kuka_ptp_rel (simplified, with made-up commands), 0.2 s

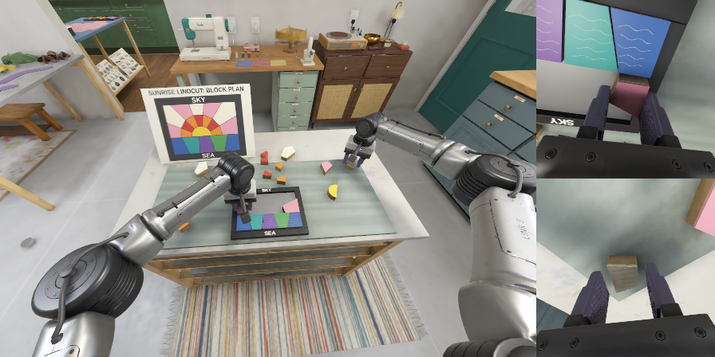R joints 83 70 -92 71 91 -81 55, 518 -603 788, 1 0 -100, 81 58 0, 45. L joints 82 -3 -89 69 82 -89 47, 541 -116 799, 0 1 -100, 42 91 1, 36. Torso joints 254. Base. Head -29 51. Camera 227 -37 1319, 55 -31 -77, -49 -87 0

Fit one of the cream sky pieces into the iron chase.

R: PTP_REL {A1 -0.62, A2 -0.45, A3 -0.01, A4 -0.66, A5 0.17, A6 0.47, A7 -0.05}
L: PTP_REL {A1 -0.75, A2 0.06, A3 -0.35, A4 -0.05, A5 -0.60, A6 0.57, A7 -0.04}
L: GRIP(30.3)
